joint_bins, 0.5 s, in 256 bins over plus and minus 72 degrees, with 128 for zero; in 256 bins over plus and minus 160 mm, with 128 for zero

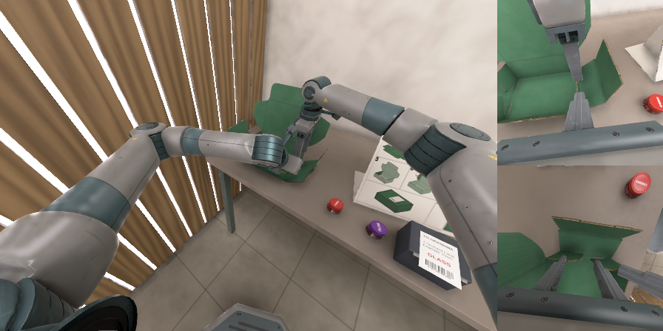R joints 90 14 -84 68 -93 96 -13, 726 -67 93, 2 -1 -100, -92 40 -2, 64. L joints 81 24 -85 121 40 -82 74, 635 -27 95, 65 -29 -71, -40 -91 0, 0. Torso joints 597. Base. Head 13 42. Camera 135 19 529, 72 17 -67, 23 -97 0

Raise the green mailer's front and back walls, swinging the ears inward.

127 129 128 132 128 128 131 127 128 127 128 125 128 130 126 0 128 128 128 128 128 128
